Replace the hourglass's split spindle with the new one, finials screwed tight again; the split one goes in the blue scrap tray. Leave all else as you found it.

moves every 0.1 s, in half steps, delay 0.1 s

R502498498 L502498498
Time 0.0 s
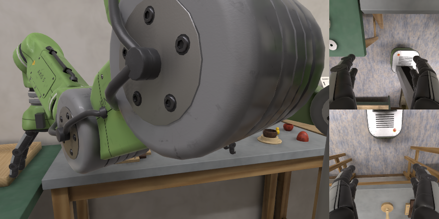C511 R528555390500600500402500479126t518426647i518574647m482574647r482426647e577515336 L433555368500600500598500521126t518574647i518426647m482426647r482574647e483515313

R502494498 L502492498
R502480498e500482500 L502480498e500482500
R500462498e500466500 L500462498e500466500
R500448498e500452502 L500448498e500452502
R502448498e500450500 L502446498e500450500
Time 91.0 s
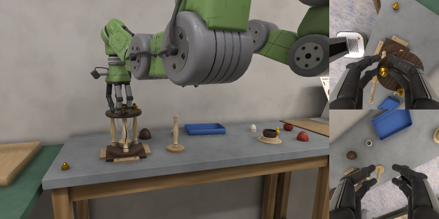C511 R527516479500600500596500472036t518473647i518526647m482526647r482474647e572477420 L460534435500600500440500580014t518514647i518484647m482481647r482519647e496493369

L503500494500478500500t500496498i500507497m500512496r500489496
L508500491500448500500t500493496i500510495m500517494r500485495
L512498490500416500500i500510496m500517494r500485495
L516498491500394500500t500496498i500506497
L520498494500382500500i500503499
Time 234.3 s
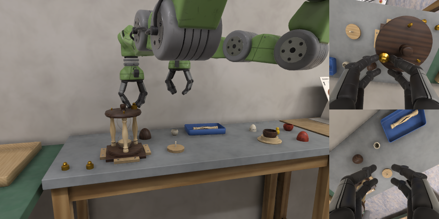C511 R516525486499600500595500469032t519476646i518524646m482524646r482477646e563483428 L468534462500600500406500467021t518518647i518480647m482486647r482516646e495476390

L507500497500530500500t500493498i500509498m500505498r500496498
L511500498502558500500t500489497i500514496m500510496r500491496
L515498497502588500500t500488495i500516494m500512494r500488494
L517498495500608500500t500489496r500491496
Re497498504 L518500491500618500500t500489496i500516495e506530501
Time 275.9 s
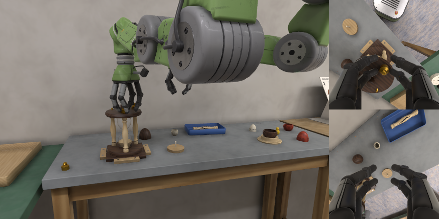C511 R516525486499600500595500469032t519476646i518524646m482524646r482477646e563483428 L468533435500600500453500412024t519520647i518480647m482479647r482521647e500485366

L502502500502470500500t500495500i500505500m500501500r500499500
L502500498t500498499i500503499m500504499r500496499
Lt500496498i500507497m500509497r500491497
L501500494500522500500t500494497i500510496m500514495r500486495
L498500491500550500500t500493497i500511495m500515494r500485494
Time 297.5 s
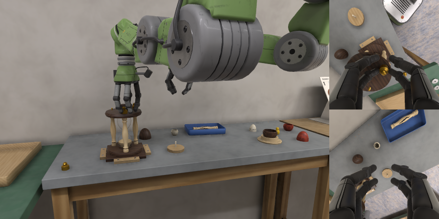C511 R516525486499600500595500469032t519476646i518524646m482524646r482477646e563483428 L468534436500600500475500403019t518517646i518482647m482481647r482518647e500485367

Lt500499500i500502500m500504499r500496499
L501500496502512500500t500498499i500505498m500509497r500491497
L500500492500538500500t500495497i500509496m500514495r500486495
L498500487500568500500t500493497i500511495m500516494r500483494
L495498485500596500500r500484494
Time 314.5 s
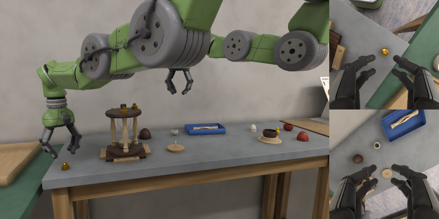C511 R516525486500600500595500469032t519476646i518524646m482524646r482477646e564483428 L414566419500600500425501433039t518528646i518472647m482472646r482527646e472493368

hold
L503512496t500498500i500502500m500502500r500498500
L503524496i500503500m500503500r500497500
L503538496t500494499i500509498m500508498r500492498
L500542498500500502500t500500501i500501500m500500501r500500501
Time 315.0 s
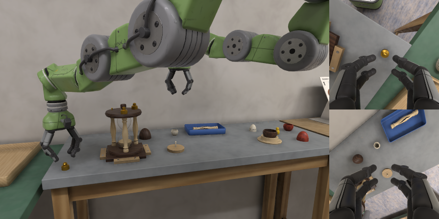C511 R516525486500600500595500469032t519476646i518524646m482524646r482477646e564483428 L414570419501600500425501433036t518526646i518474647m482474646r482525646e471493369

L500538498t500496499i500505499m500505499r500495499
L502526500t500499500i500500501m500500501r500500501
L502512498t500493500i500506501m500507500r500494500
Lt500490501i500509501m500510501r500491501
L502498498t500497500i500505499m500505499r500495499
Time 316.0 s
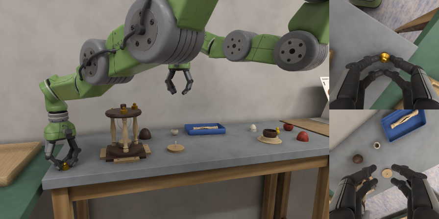C511 R516525486500600500595500469032t519476646i518524646m482524646r482477646e564483428 L414578419500600500425500434018t518517646i518483646m482493643r482507642e470495370

L503496496
L503482496
L502464498500498500500
L502442498500488500500
L501426496500476500500
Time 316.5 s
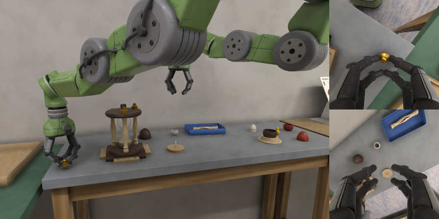C511 R516525486500600500595500469032t519476646i518524646m482524646r482477646e564483428 L414573419500600500426500433018t518517646i518483647m482493642r482506642e471495369

L499414494500462500500
L498410491500452500500
L498406491500446498500e496470499
L500406490498446498500
L500406492498446498500e493464503
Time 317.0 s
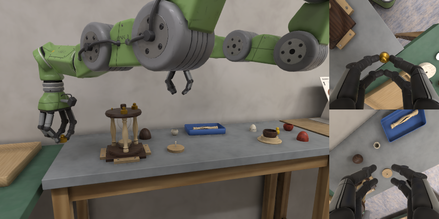C511 R516525486500600499595500469032t519476646i518524646m482524646r482477646e563483428 L413551418499600501457500410018t518517646i518483647m482493642r482506642e472488367

L501406494500444500500
L508414501500440500500e495462507
L516422511498438498500e495464513
L527438528498436498500e499474524
L537456542500436498500
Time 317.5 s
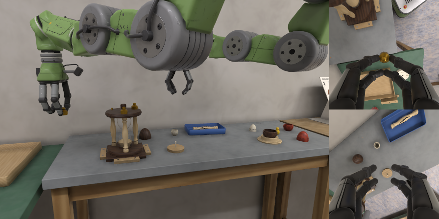C511 R516525486500600500595500469032t519476646i518524646m482524646r482477646e563483428 L414530419499600500507500400018t518517646i518483647m482493642r482506642e472479367

L549476552500440500500e515484529
L556488558500442500500e518492532
L562496561500444498500e520498532
L564496559500446498500e522496533
L567498555500448500500e525496531
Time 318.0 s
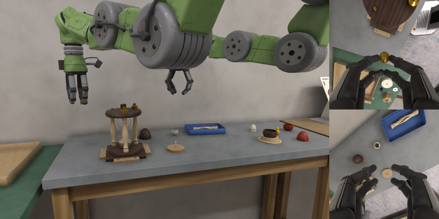C511 R516525486500600500595500469032t519476646i518524646m482524646r482477646e563483428 L427526433500600500557500418018t518517646i518483647m482493642r482506642e477476374

L564498551500450500500e525498527
L555500541502458500500e520498524
L543502531502468500500e515500519
L527510517500480500500
L515518507500490498500
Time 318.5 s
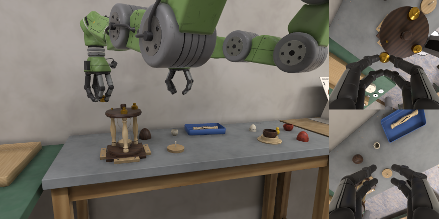C511 R516525486500600500595500469032t519476646i518524646m482524646r482477646e563483428 L441526445499600500583500444018t518517646i518483647m482493642r482506642e483476380

L506514499
L501504496502500500500
hold
hold
L502498498
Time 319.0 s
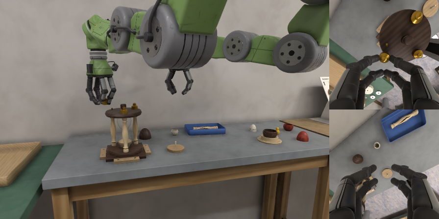C511 R516525486500600500595500469032t519476646i518524646m482524646r482477646e563483428 L442529445500600500584500446018t518517646i518483647m482493642r482506642e484477380

hold
L502498498
hold
L504498499
L513504507
L522508514
L523512517
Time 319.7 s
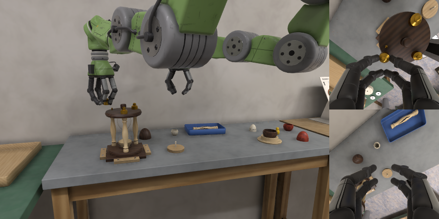C511 R516525486500600500595500469032t519476646i518524646m482524646r482477646e563483428 L443530446500600500584500446018t518517646i518483647m482493642r482506642e484477381

L521516516
L513520509
L506518501
L503512496
hold
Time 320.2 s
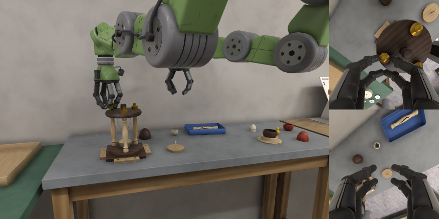C511 R516525486499600499595500469032t519476646i518524646m482524646r482477646e563483428 L447534449500600500584500446018t518517646i518483647m482493642r482506642e486479383

hold
hold
hold
L498500500500528500500
L495500503500558500500
L492500509500586500500
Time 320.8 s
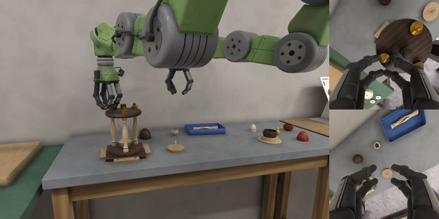C511 R516525486500600500595500469032t519476646i518524646m482524646r482477646e563483428 L446534450500600500580500440018t518517646i518483647m482493642r482506642e486479383

L491500513500606500500
L495498515500618500500
L497498516500622500500
L501500516500622500500
L505498515500622502500
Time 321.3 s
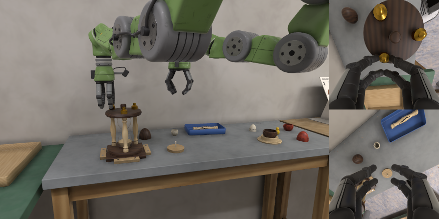C511 R516525486500600500595500469032t519476646i518524646m482524646r482477646e563483428 L444534453500600500500500400018t519517646i518483647m482493642r482506642e483481387

L510498514502622502500
L512500512502618500500
L513500509500608500500
L513498505500592500500
L510498502500572500500t500491497i500516494
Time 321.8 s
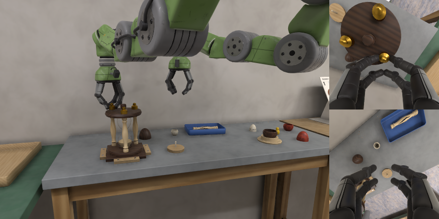C511 R516525486499600500595500469032t519476646i518524646m482524646r482477646e564483428 L447534458500600500413500450018t519517646i518483647m482493642r482506642e484483390

L508500500500552500500t500493498i500512496r500498500
L504500499500528500500t500498500i500504499m500501500r500499500
Lt500501500i500499500m500499500r500501500
L500498498t500501500i500499500m500498500
L501494496502496500500t500502500i500499500m500498500r500502500
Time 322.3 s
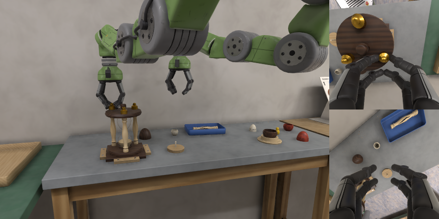C511 R516525486499600500595500469032t519476646i518524646m482524646r482477646e563483428 L448534458500600500401500487019t519517647i518482647m482493643r482507643e484484391

L499492496502472500500t500503500i500498500m500497500r500503500
L495490493500442500500t500503499i500497499m500497500r500504500
L492490490500412500500m500497500
L488494486500392500500t500501500m500493502r500508502
L487498481500380500500m500492503r500509503
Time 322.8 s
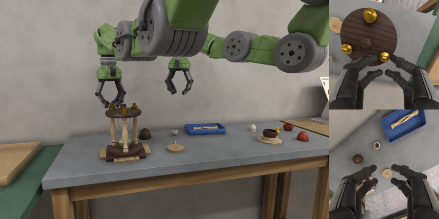C511 R516525486500600499595500469032t519476646i518524646m482524646r482477646e563483428 L447533458500600500412500452026t519521646i518478646m482489643r482510643e484482390

L489500482500378500500i500500501m500492503r500509503
L496500481500376500500i500501500m500494502
L500498480500376500500r500503501
L504500478500378500500t500501500r500502501
L506502479500384500500t500498500i500503500m500502500r500499500
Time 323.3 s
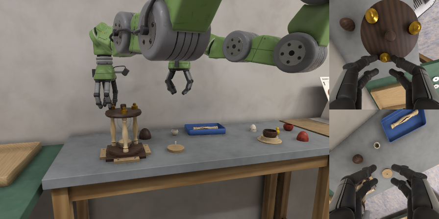C511 R516525486500600499595500469032t519476646i518524646m482524646r482477646e563483428 L444533454500600500501500400027t519521646i518478647m482480646r482520646e484477387

L510504481500396500500t500495500i500504500m500504500r500496500
L509502485500412500500i500504500
L508502491500446500500t500498500i500505500m500504500r500496500
L503502496500478500500t500501500i500499500m500504500r500496500
Lm500504501r500496501
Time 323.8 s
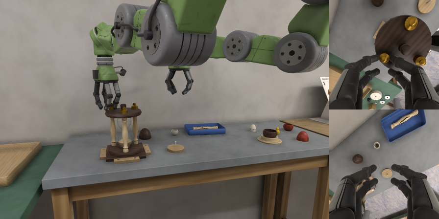C511 R516525486500600500595500469032t519476646i518524646m482524646r482477646e563483428 L446534450500600500574501433021t519519647i518481647m482483646r482517646e486475383

L500500498500506500500t500497499i500503499m500501500r500499500
L498498502500530500500t500492498i500509498m500505498r500494498
L495498503500558500500t500489496i500515495m500510495r500490495
L494498509500588500500t500489496i500514495m500511495r500489495
L493498513500608500500t499488496i500515495m500509496r500492496
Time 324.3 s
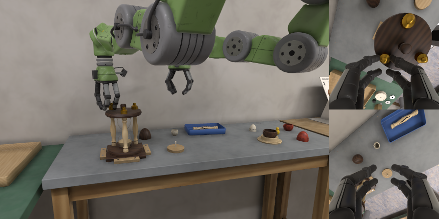C511 R516525486499600500595500469032t519476646i518524646m482524646r482477646e563483428 L445534451500600500561500421019t519518647i518483646m482489645r482510645e485475384

L497498516500620500500m500505498
L501498516500624500500i500514495
L505498515500624500500
L510498514502622500500
L512498512502620500500
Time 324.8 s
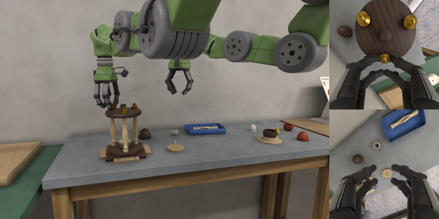C511 R516525486499600500595500469032t519476646i518524646m482524646r482477646e563483428 L445534455500600499463500407018t518518647i518483646m482494643r482506643e483477388

L514498511500618500500
L515498507500606500500
L514498503500588500500t500492497i500511496m500503499r500497499
L508498500500554500500t500497499i500504499m500501500r500499500
L504498499t500501500i500499500m500499500r500501500
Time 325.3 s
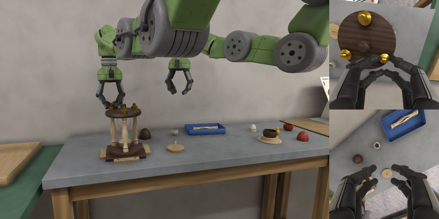C511 R516525486499600500595500469032t519476646i518524646m482524646r482477646e563483428 L448534458500600500402500478018t518517647i518483647m482494643r482506643e485481390

L502496498t500502500m500499500r500501500
L501494496502496500500t500503500i500499500m500498500r500502500
L497492495502472500500t500503500i500498500m500497500r500503500
L493494493500442500500t500503500i500497499m500496500r500504500
L489494492500412500500i500497499
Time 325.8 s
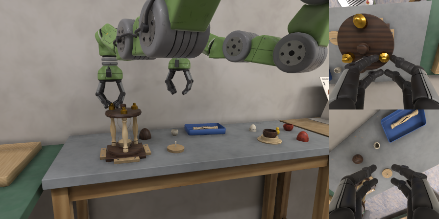C511 R516525486500600499595500469032t519476646i518524646m482524646r482477646e563483428 L448534458500600500402500480024t519521647i518480647m482492643r482509643e485481390

L488496488500392500500i500499500m500493502r500507502
L489498484500380500500m500492502r500508502
L490500480500378500500m500492503r500508503
L494498478500376500500t500499500m500494502r500506502
L500498478500376500500m500496501
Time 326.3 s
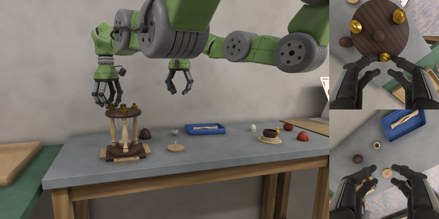C511 R516525486500600499595500469032t519476646i518524646m482524646r482477646e563483428 L445533456500600500458500409028t519522647i518478647m482483645r482518645e484476388

L504500478500378500500
L506502481500384500500t500497500i500503500m500502501r500498501
L507502483500396500500t500495500i500505500m500504500r500496500
L511504486500412500500t500495500i500505500r500495500
L508504491500446500500t500499500i500506500m500505500r500494500
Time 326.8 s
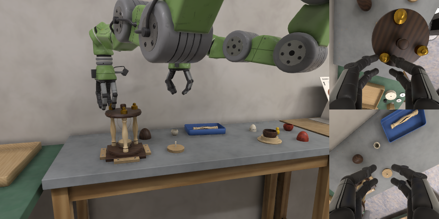C511 R516525486500600499595500469032t519476646i518524646m482524646r482477646e563483428 L445534451500600500558500418023t519520647i518481647m482481647r482519647e485471384

Li500501500m500505500r500495500
L500500498500496500500t500498499i500502499m500502500r500499500
Lt500493498i500507497m500504498r500496498
Lt500490497i500512496m500508496r500491496
Lt500487496i500515495m500511495r500488495
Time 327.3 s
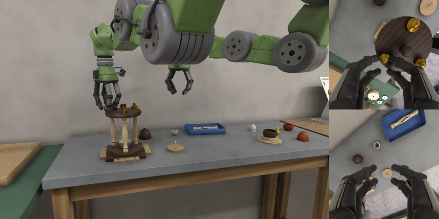C511 R516525486500600500595500469032t519476646i518524646m482524646r482477646e563483428 L446534450500600500576500435020t519519647i518483647m482486646r482514646e485471383

L500498498500506500500
L498498502500530500500i500515494
L495498505500558500500
L494500509500588500500
L495498513502608500500
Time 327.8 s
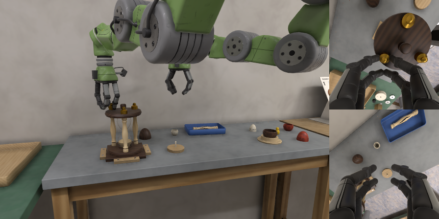C511 R516525486499600500595500469032t519476646i518524646m482524646r482477646e563483428 L445534451500600500561500421018t519517647i518483647m482493643r482506643e485472384

L499498516502618500500
L501498516500622500500
L505498515500624500500
L510498514500624500500
L514498513502622500500
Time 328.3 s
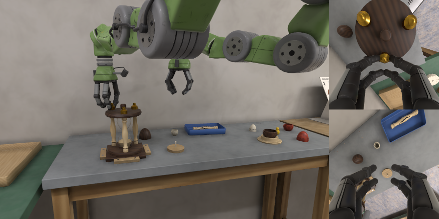C511 R516525486500600500595500469032t519476646i518524646m482524646r482477646e563483428 L445534455500600500463500407018t519517647i518483647m482493643r482506643e483475388

L515498509502618500500
L515500505500604500500
L514498503500588500500t500491497i500512496m500503499r500497499
L510498500500554500500t500497499i500504499m500501500r500499500
Lt500501500i500499500m500499500r500501500
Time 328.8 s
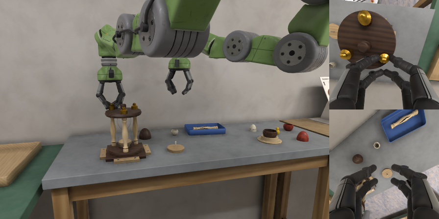C511 R516525486499600500595500469032t519476646i518524646m482524646r482477646e563483428 L448534458500600500402500478018t519517647i518483647m482493643r482506643e485479390

L502496498t500502500m500499500r500501500
L500494498500496500500t500502500i500499500m500498500r500502500
L497492495500472500500t500502500i500498500m500497500r500503500
L493492493500442500500t500504500i500495500m500493501r500508501
L490494490500412500500t500503500m500491502r500511502
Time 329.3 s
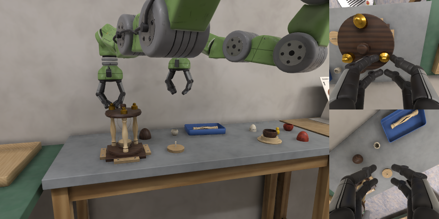C511 R516525486500600500595500469032t519476646i518524646m482524646r482477646e563483428 L448533458500600500402500480023t519520647i518481647m482491643r482508644e485478390

L488498488500392500500t500501499i500498499m500491502r500510502
L489498484502380500500m500493502r500508502
L489498482500376500500i500501500
L494498478500376500500m500497501
L498498479500376500500
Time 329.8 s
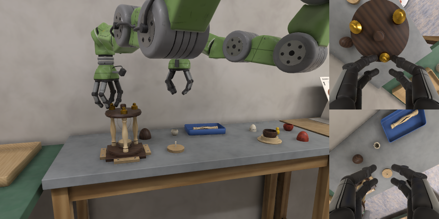C511 R516525486500600499595500469032t519476646i518524646m482524646r482477646e563483428 L445533455500600500458500409028t519522646i518478646m482480646r482520646e484473388

L504500478500378500500
L508502481500384500500t500498500i500503499m500502500r500498500
L510504481500396500500t500496500i500506499m500504500r500496500
L509504485500412500500t500496500i500505500
L506502491500446500500t500496500i500504500m500504500r500496500
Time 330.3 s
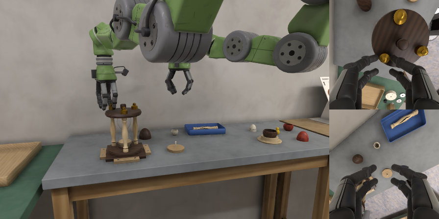C511 R516525486500600499595500469032t519476646i518524646m482524646r482477646e563483428 L445534451500600500558500418024t519520646i518480646m482480646r482520646e485471384

L503502494500478500500t499500500i500499500m500504500r500496500
Lm500504500r500496500
L500500498500506500500t500498500i500502500m500501500r500499500
L498500502500530500500t500494498i500508498m500504498r500495498
L495498505500558500500t500490497i500514496m500509496r500491496
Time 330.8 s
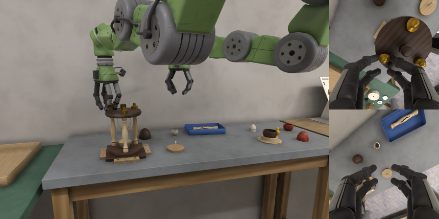C511 R516525486499600500595500469032t519476646i518524646m482524646r482477646e563483428 L446534450500600500575500434022t518519647i518481647m482486646r482514646e485471383

L494498509500588500500t500489496i500515494m500511495r500488495
L495498513500608500500r500492496
L497498516500618500500t500489496i500515494m500505498r500495498
L501498516502622500500i500514495
L505498515502624500500
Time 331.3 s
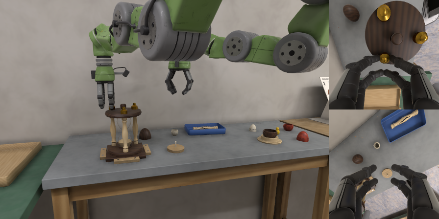C511 R516525486499600500595500469032t519476646i518524646m482524646r482477646e563483428 L444534453500600499506499400018t519518647i518484646m482493643r482506643e484473387

L510498514502624500500
L512498512500622500500
L515498509500618500500
L515498505500606500500
L514498503502588500500t500492497i500511496m500503499r500497499
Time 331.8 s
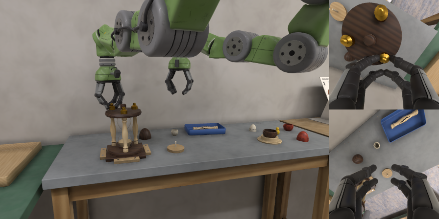C511 R516525486500600500595500469032t519476646i518524646m482524646r482477646e563483428 L447534457500600500414500448018t519517646i518483646m482493643r482506643e484477390

L510498500502554500500t500497499i500504499m500501500r500499500
Lt500501500i500499500m500499500r500501500
L502496498t500502500i500499500m500499500r500501500
L500494498500496500500t500502500i500498500m500498500r500502500
L496492497500472500500t500502500i500498500m500497500r500503500
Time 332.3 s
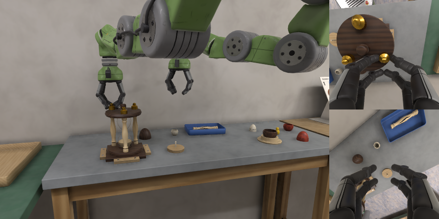C511 R516525486500600500595500469032t519476646i518524646m482524646r482477646e563483428 L448534458500600500401500488021t519519647i518481647m482492643r482507643e485479390

L493492495500442500500t500503500i500497500m500496500r500504500
L490494490500410500500t500502500
L488496486500392500500m500493502r500507502
L489498484500382500500m500492503r500508503
L489498482500378500500m500492503r500509503
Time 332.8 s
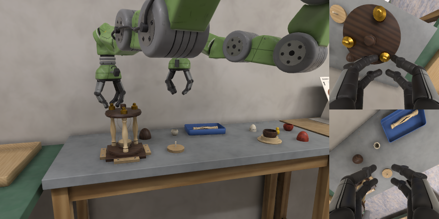C511 R516525486499600499595500469032t519476646i518524646m482524646r482477646e563483428 L446533457500600500424500435027t519522647i518478647m482488643r482512643e484475389

L494498478500376500500m500494502
L498498477500376500500r500504501
L504502478500378500500
L508502481500382500500t500497500i500503500m500502500r500498500
L510504481500394500500t500495500i500506500m500504500r500495500
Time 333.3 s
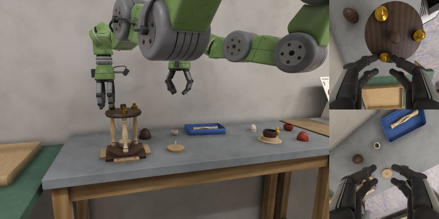C511 R516525486500600499595500469032t519476646i518524646m482524646r482477646e563483428 L445533453500600500523500403028t519522647i518478647m482479646r482521646e484470385

L509504485500412500500t500495500
L506502491500446500500t499495500i500506500m500504500r500495500
Lt499500499i500500499m500504500r500495500
L502500498m500504500
Lt500494498i500507497m500504498r500496498
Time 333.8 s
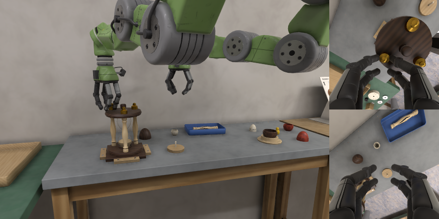C511 R516525486499600500595500469032t519476646i518524646m482524646r482477646e563483428 L446534450500600500576500435020t518518647i518482647m482484646r482515646e486471383

Lt500490497i500513496m500508496r500492496
Lt500488497i500517495m500511495r500489495
Lt500488496
Lm500505498r500495498
L500500500500516500500
